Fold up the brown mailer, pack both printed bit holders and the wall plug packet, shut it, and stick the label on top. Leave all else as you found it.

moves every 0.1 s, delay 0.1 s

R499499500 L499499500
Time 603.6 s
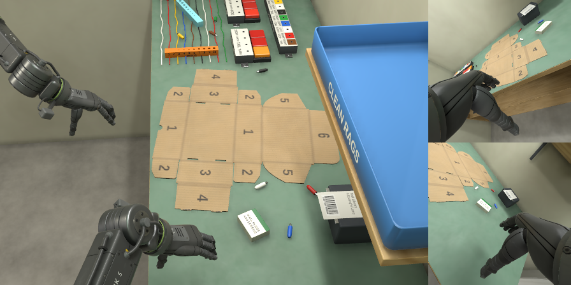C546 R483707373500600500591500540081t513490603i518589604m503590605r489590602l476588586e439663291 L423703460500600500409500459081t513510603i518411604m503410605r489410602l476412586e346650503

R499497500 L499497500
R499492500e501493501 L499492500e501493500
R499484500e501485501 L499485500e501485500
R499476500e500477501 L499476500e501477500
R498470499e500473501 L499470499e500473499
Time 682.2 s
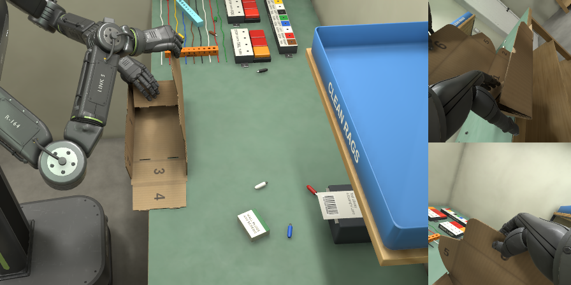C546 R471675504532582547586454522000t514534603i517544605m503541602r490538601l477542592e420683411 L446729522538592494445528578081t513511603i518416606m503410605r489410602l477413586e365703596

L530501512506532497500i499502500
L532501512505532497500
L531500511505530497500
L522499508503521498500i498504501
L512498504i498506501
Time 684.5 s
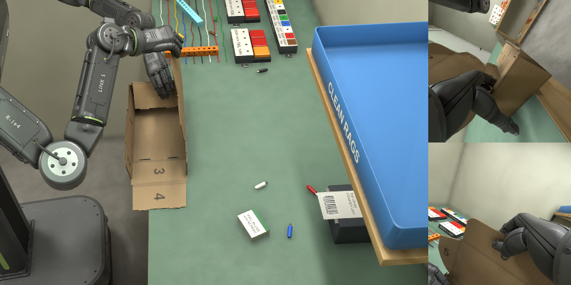C546 R471675504532582547586454522000t514534603i517544605m503541602r490538601l477542592e420683411 L459729526536592483488523597081t513510603i518419606m503410605r489410602l477413586e383688600

Li500506501
hold
hold
hold
Li499505501
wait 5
L500500500501500500500t500498501i500507502r500501500l500501501
L499502499503500503500t500489501i501500500m500506500r500507500l500505503
L497504498506500506500t500484501i501497499m500512500r500512500l500509504
L496506497508501508500i500494498m500512500r500512500l500509504
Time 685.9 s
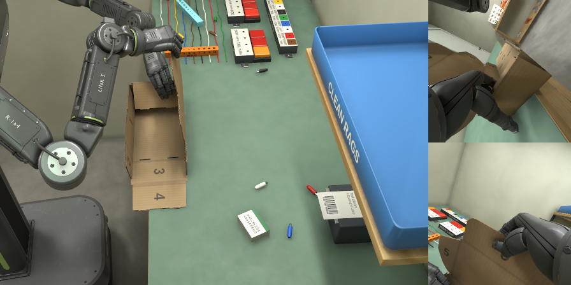C546 R471675504532582547586454522000t514534603i517544605m503541602r490538601l477542592e420683411 L458729526534593485488520597071t513501605i517419607m503416605r490416602l477418589e384688600

L495506496509501508500t500489500m500512500r500512500l500509503
L495506496509501509500t500498500m500505500l500507502
L495506496509501508500t500494500i501500500m500501500r500499500l500498499
L496508498508501507500r500496500
L498508501507500505500t500493500i500502500m500502500r500498500l500497499
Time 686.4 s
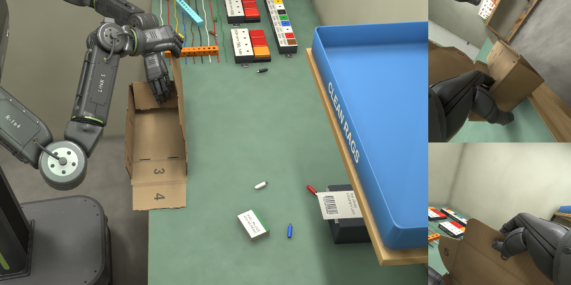C546 R471675504532582547586454522000t514534603i517544605m503541602r490538601l477542592e420683411 L456732525522597497488506599058t513490605i518418607m503422605r489424602l477423591e390686597

L499509502506500503500t500495500i500502500r500501500
L500509503505500503500t500496500m501504501r500501500l500502501
L500509503505500502500t500497499i500501499m501504500r500501500l500502501
L500508503504500502500t500497500i500500499r500501500l500502501
L500506502503500502500t500498500i500500499m500504500
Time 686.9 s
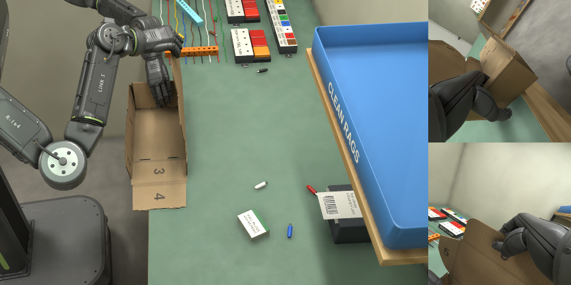C546 R471675504532582547586454522000t514534603i517544605m503541602r490538601l477542592e420683411 L456736526518598504488498599047t513484604i517423608m504425605r490425602l477424591e392686595

Lt500498500i500500499r500501500l500502500
Li500500498r500501500
Lt500498499m500503500r500501500
Lt500497500i500501499m500504500r500501500l500501500
Lt500495499i500503499m500506500r500501500l500502500
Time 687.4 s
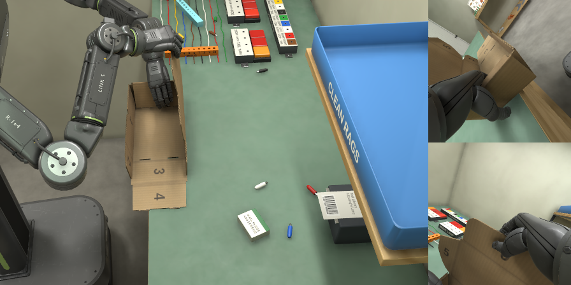C546 R471675504532582547586454522000t514534603i517544605m503541602r490538601l477542592e420683411 L456737526516599505488497599044t513481604i517424606m503426605r490426602l477427591e392686594

Lt500495500i500504500r500501500l500503500
Lt500496499m500506499r500501500
Lt500496499i500504499m500507499r500502500l500503500
Lt500494501i501502499m500502500r500511500l500510500
Li501514500m500511501r498511501l499515500
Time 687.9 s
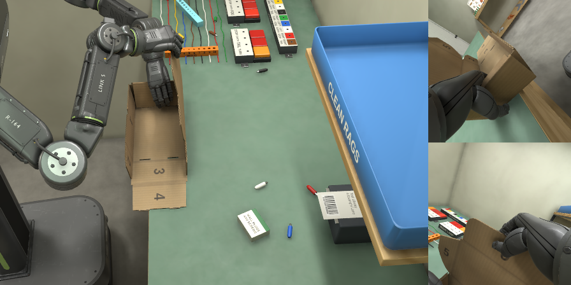C546 R471676504532582547586454522000t514534603i517544605m503541602r490538601l477542592e420683411 L456737526516599505488497599034t513475603i517428605m503429605r490429602l477433592e392686594

Li502508502r498515498l499515500
Li502507501r498516497l501515498
Lm500506500r499516496l502514497
Lm500506500r501515495l502514497
Lt500498499m500505499r502514495l503513496
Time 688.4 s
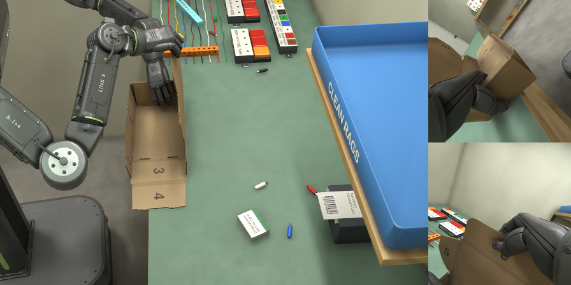C546 R471676504532582547586454522000t514534603i517545605m503541602r490538601l477542592e420683411 L456737525516599505489496599022t513473605i520437606m503440606r486444601l474447591e392686594

Lt501495498l504513496
Lt501492497m500502500
Lt501489496
Lt501486495
hold
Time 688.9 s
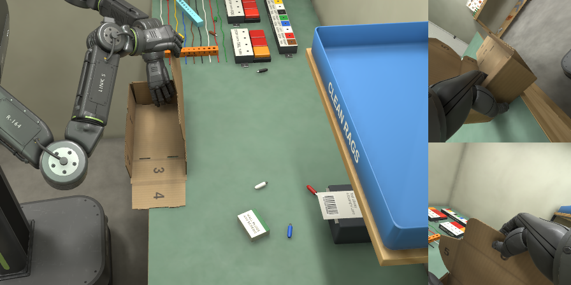C546 R471675504532582548586454522000t514534603i517544605m503541602r490538601l477542592e420683411 L456737525516599506489496599020t513473604i520437606m503444606r486448600l475450591e393686594

hold
Lt498498501
Lt499502501i498510499m500507499r504497502l502500501
L500497503
Li498510499m500502499
L499498502t500498499i499503499m500504498
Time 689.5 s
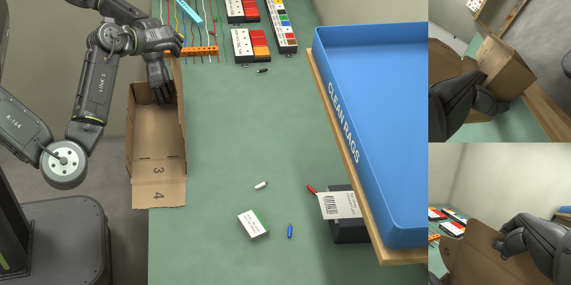C546 R471676504532582547586454522000t514534603i517545605m503541602r490538601l477542592e420683411 L456737526516599506489496599018t512475605i518444606m503444607r489444602l475448592e392685594

Lt502484495i499509497m501508497r500502500l502504499
Lt504470487i499517494m501512495r500504499
Lt506462478i499523490m501516493r500506498l502505499
Lt505465479i499520491r500506498
Ll501505499
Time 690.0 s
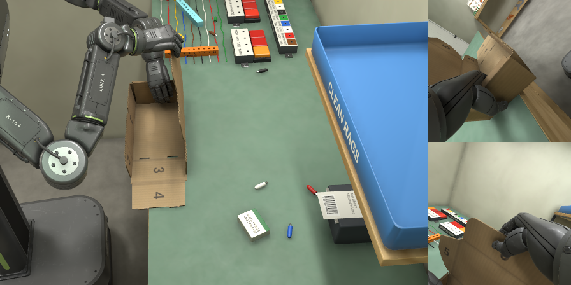C546 R471676504532582547586454522000t514534603i517544605m503541602r490538601l477542592e420683411 L456737526516599506488496599009t513469603i515447605m503446606r490446602l476448592e392685594

Lt505467480
L500499500t504472485i504516494m501511495r501504499
L500501500498499499500t503479490i504512496m501508496r501503500
Rt497528485i499482491m501485489 L500504500497499499500t502484493i504509497m500507497r500502500
L500506500496499499500t501487495i501507498m500506498l501504499
L499507501496499499500t500489496i500505499m500505498
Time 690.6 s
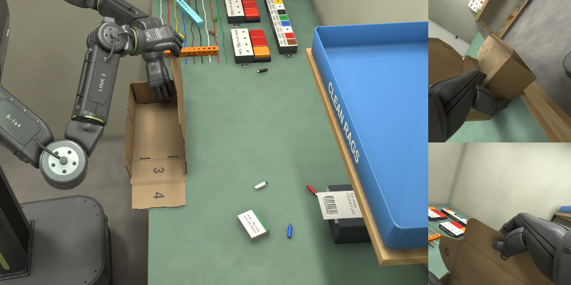C546 R471676504532582547586454522000t514534603i517545605m504541602r490538601l477542592e420683411 L456737526517598503488499599010t513470604i517448605m503447606r490447602l476449592e391686595

L499509501495499500500t500490497i500503499
L499511501495499500500t500491498m500504499l501503499
L500512501495499500500t501492498i500502500m500503499
L500511502
Li500502500m500503499r500501500l502503500
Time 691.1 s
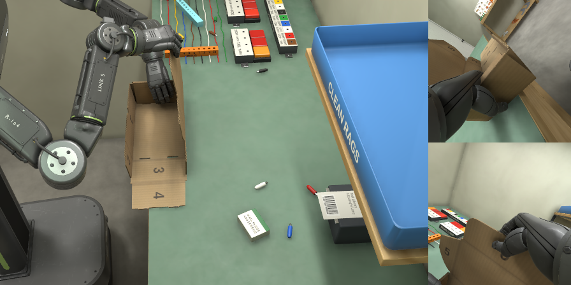C546 R470676504532582547586454522000t514534603i517545605m504541602r490538601l477542592e420683411 L456738526519598497488506599012t512472604i517448605m503448605r489447602l475448592e389688595

L499510502499500501500l502502500
Lt502492498
Ll501503499
hold
L499511502t502487496i500504499m500504499
Lt503479492i500508497m500506498r501503499
L499513502t503476490i500510496m500507497
hold
L499514502
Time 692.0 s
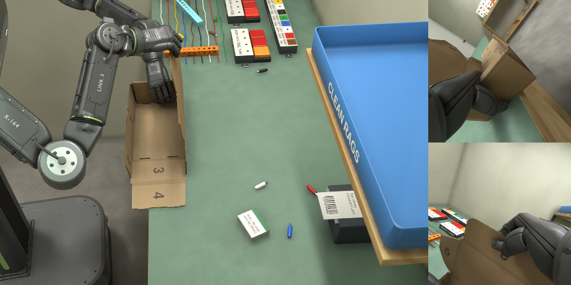C546 R470676504532582548586454522000t514534603i517545605m504541602r490538601l477542592e420684412 L456738526518598496487506599010t512472604i518449604m503449605r490448602l476448592e390688595

Li499509497
hold
hold
L499515502t504475489i499510496
Lt504474488m501507497
L499516502i500511496
L500517502
hold
L499517502
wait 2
L499518502498501501500t505470486i499512495m500508497r500503499
L499519503497501500500t505469485i499513495
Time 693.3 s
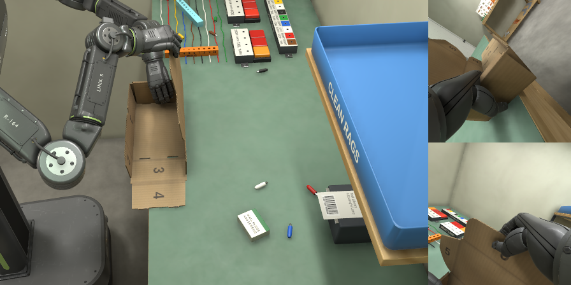C546 R470676504532582548586454522000t514534603i517544605m504541602r490538601l477542592e420684412 L456738526519598496487506599010t512472604i518450604m503449605r490448602l476448592e390688595

L499520503496501500500
L499521503495501500500m501508497
hold
hold
hold
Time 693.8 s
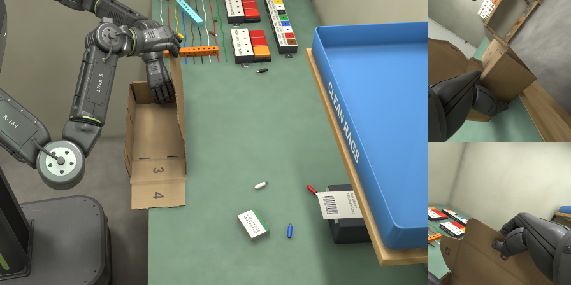C546 R470676504532582548586454522000t514534603i517545605m504541602r490538601l477542592e420684412 L456738525519598494487508599010t511472604i518451604m504449605r490448602l476448592e389688595

hold
Lt506465481i499514494m500509496r500503499l501503499
Lt506464480i499515493
hold
Lr500504499
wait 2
Lt505468484i498512495m500508497r501503499l501502500
Lt505472487i498510496m500507497
Lt504474489i499509497m500506498
Lt504476490i500508497r500502500
Lt504477491i500507497m501505498
Rt497528484i499481490 Lt504478492i499507498
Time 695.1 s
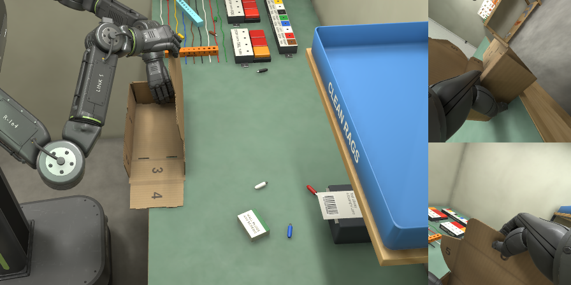C546 R470676504532582548586454522000t514534603i517545605m504541602r490538601l477542592e420684412 L456738525518598494487508599010t511473604i518450604m503449605r490448602l476448592e389689595

Lt504479492i499506498
hold
Ri498482491 Lt504480493
Rt498522489i499486493m501488492r501496497 L499520503m500504499
R504503500t498508497i499495498m500496497r500498499 L499517503
R504501500t500499500i501500500m500501500r500501500 L499514502i500505498
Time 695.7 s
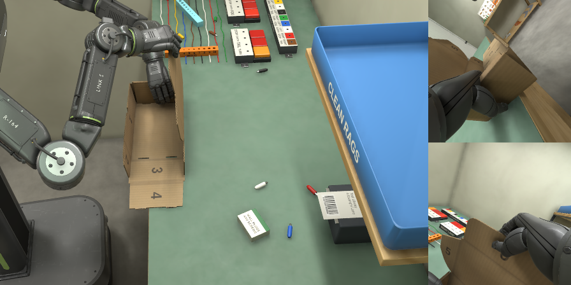C546 R470676504532582547586454522000t514534603i515545605m503542603r490538601l477542592e420684412 L456738525518598494488509599011t511473604i517450604m504449605r489448602l476448592e389689595

R504499499t500498500i502501500r500501500l500502500 L500510502
R503498500t499498500i501501500m500501500r500502500l500503500 L500507501
R502497501t499498500i500502500m500502500r500503500l500504500 L499504500
R501496501t499494500i501506500m500506500r500507500l500508500 L499501500
R500495500t499488500i500513499m500514501r499519501l500516500 L499501499
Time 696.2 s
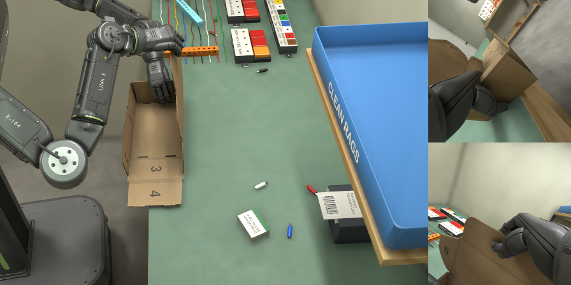C546 R471675504531583547587455522005t514530604i518549605m504546603r490542601l477546592e421683412 L456738526518598492488510599011t512473604i517450604m504449605r489448602l476448592e389689595

R498493499t499486501i500515500m500515502r500517501l500519500
R493483499499499500500t499489501m500513502l500513500
R485475499498497500500i500505500r501509500l500508500e510478496
R468482500494491500500l500503500e507473487
R454500500491485500500i500499500m500502500r500504500e498480480
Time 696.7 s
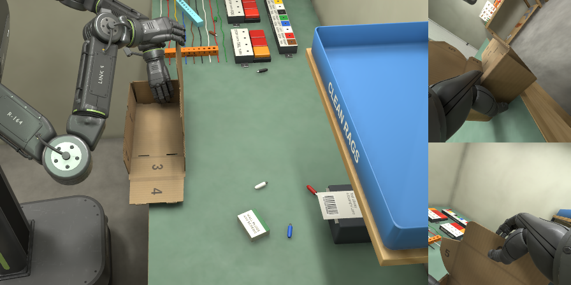C546 R467668504530584546586455526035t513516605i518564605m504563605r490562602l477565592e424677411 L456738526518598491489511599011t512473604i517450604m504449605r490448602l477449592e388689595

R450525503491482496500e486498478
R455543506493482492500e476517481
R462556509496483489500e466532484
R466564511497484488500
R467563513500486485500i500497500 Lt503481493m500505498r500503499
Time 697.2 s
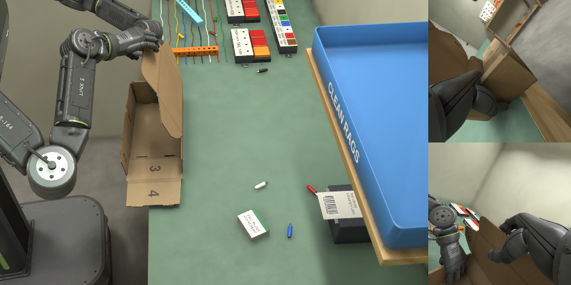C546 R449684506529584545570449549036t513516605i518566605m504564605r490564602l477565592e414683403 L456738525519598492489511599011t511473604i517450604m504449605r489448602l477448592e388689595

R466560515502488483500i500496500
R465557520507492478500
R465553525511496475500
R468551529513499475500i500496499
R475549529512501478500e406558544
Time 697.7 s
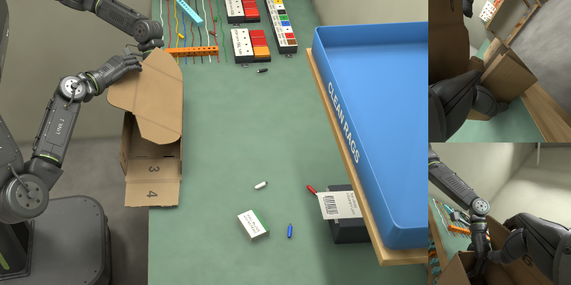C546 R436706514549566558545425548035t513516605i517563605m504563605r490564602l477565592e388705405 L456738525519598492489511599011t511473604i517450604m503449605r489448602l476448592e388689595

R487547526508501485500e420544549
R498545521503500492500e439530548
R504534515t500502500i501498500m500499500l500499500 Lt508481494l499504499
R507525509t500508499i501495500m500493500r500499500l500496500
R509519507r501499500l500501500 Lt512481494i501503500l497505499
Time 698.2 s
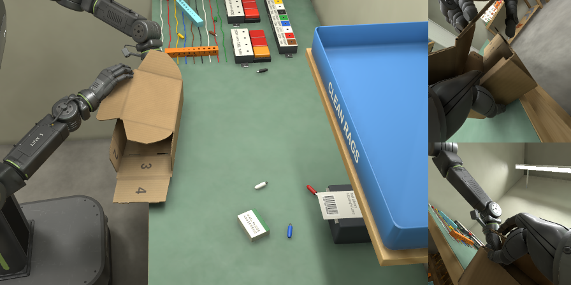C546 R431717521559551562531414541042t513517604i517569605m503574605r489573602l477568592e361718421 L455738525519598490489512599010t506473604i516451603m503449604r489447603l477446592e388689595

Rr501498500l500499500
Rr501498501
Rm500488499r500498501l500498500 Lt513480493m501504499
Ri500492500r500498501
Rr500498500
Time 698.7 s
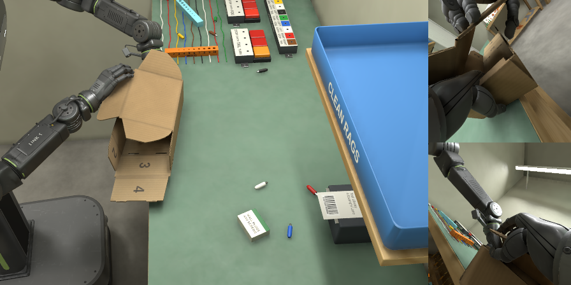C546 R432717521560551562531414541038t513522604i517570605m503576605r490576602l477571591e359718422 L455738525518598489489513599010t507473604i516451603m503449604r489447603l477446592e388690595

L503501501t514480493l497505499
Rr500498501
hold
R507512504i500495500m500492500r500498500l500498501
R503505502t500501500i500499500m500498500r500499500l500499500 Lt514479493i501502501l496505499
R500498501t500499500i500501500m500501500r500500499l500501500
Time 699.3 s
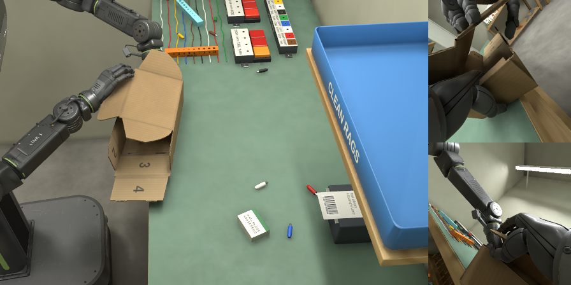C546 R432717521559551562531414541039t513523604i517571605m503577605r490578601l477572591e361718421 L455738525518598489489513599011t508473604i517451603m504449604r489447603l477446592e388690595

R496491499
R494486497r500499500
R491481497500499501500i500498500l500499500
R491478497502498500500i500498500m500498500r500499500
R490477498502497499500i500497500r500498500
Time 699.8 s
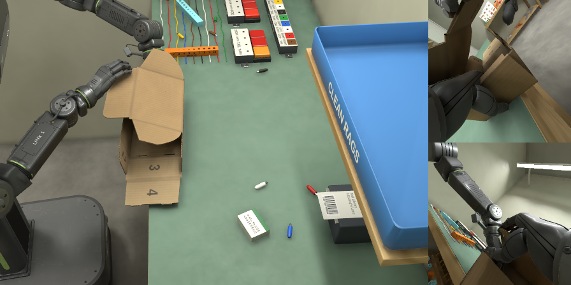C546 R430712521557554562534416542041t513522604i517572605m503579605r489578601l477572591e369715414 L456738526519598491489511599011t513474605i518450604m504449605r489449602l474449592e388689595

R489478498503497499500i500497500m500498500r500497500 Lt507479492i499504499l500502500
R484480498503496498500m501498500r500496500 Ll501501500
R479484498504495497500m501497500r500495500e493497493 Ll502501500
R475487498504494497500r500495500e485497493 Lt506479492
R474489498505494497500m500499500e479498495 Lm499503499l501502500
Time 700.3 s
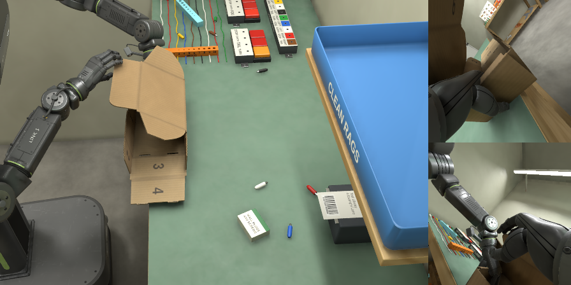C546 R423704520555550567529413540038t513522604i517569605m504577605r489573601l476572591e368713410 L456738526519598491489511599011t514474605i517450604m504449605r489449602l475449592e388689595

R473489498505494497500m500499500r500497500e473499498
R476491498504494497500t500493500m500498500r500498501e474499499
R484494499t500490501m500497500l500500501e483500500 Lt504479492i500505498l502501500
Rm500496500l500499501e492500501
Rt500494500m500495500
